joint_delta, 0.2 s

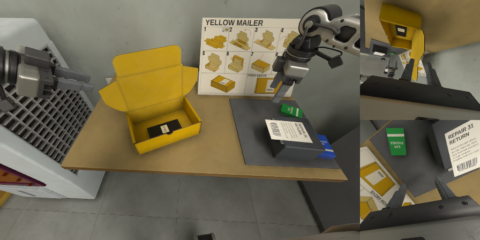R joints 86 62 -85 85 -92 92 -42, 480 -377 123, -1 1 -100, -91 42 1, 73. L joints 110 76 -111 115 -59 40 -43, 460 200 219, 40 -69 -61, 90 42 13, 30. Torso joints 459. Base. Head -6 50. Camera 116 -8 448, 64 -7 -77, -11 -99 0

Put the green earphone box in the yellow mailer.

R509534488446501496468500 L500500500500499500500500 B500500500 E500500
